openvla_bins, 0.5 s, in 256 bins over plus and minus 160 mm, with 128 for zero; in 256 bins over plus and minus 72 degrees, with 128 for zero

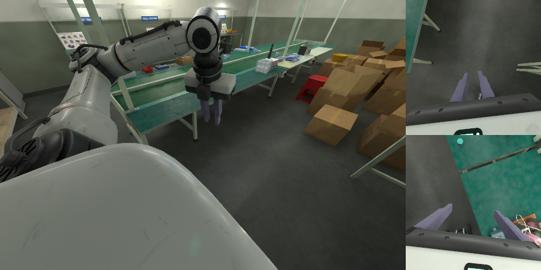R 465 321 61, 25 68 69, 22 65 -72, 128. L 34 -56 474, 12 56 82, 89 31 -34, 28. Base. Head 52 42. Camera 561, 0 -74 -67

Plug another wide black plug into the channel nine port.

128 128 128 128 128 128 255 128 128 128 128 128 128 56 9 128 128 128 128
